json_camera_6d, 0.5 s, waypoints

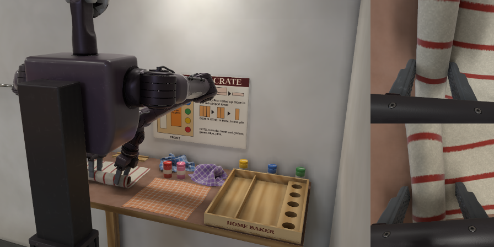R -268 228 1502, -31 87 38, 37 -26 89, 63. L -387 214 1543, -5 99 16, 37 -13 92, 44. Base. Camera 672, 0 -96 -28
{"right": {"position": [-0.268, 0.228, 1.502], "rotation": [-0.876, -0.421, 0.236, 0.366, -0.261, 0.893], "gripper": 0.063}, "left": {"position": [-0.387, 0.214, 1.543], "rotation": [-0.928, -0.105, 0.358, 0.370, -0.128, 0.920], "gripper": 0.044}, "base": [0.000, 0.000, 0.000]}

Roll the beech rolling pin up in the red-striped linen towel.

{"right": {"position": [-0.265, 0.226, 1.510], "rotation": [-0.876, -0.421, 0.235, 0.366, -0.262, 0.893], "gripper": 0.063}, "left": {"position": [-0.383, 0.212, 1.553], "rotation": [-0.928, -0.102, 0.357, 0.334, 0.195, 0.922], "gripper": 0.039}, "base": [0.000, 0.000, 0.000]}
